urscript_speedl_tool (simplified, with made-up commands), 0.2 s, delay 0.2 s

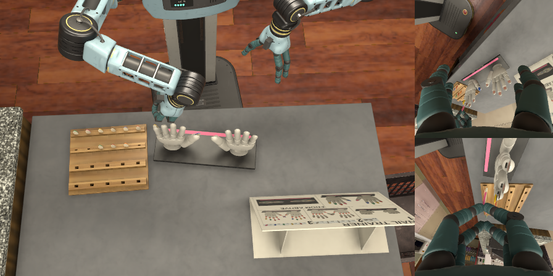R -139 1206 549, -42 90 14, 2 16 -99, 0, tips 19 -7 129, 19 5 131, -19 5 130, -19 -4 130. L 168 1170 686, -19 97 -18, 71 0 -71, 112, tips 18 66 131, 19 -66 131, -19 -66 131, -19 66 131. Base. Camera 1445, 0 93 36, 100 0 0

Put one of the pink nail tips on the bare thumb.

right: speedl(in_tool([0.193, 0.036, 0.012, 0.04, 0.14, 0.05]), a=5)
right: rq_move(254)
right: set_thumb([0.000, 0.000, 0.000])
right: set_index([0.000, 0.000, 0.000])
right: set_middle([0.000, 0.000, 0.000])
right: set_ring([0.000, 0.000, 0.000])
left: speedl(in_tool([0.002, 0.001, 0.000, 0.00, 0.00, 0.00]), a=5)
left: rq_move(0)
left: set_thumb([0.000, 0.000, 0.000])
left: set_index([0.000, 0.000, 0.000])
left: set_middle([0.000, 0.000, 0.000])
left: set_ring([0.000, 0.000, 0.000])
set_base([0.000, 0.000, 0.00])
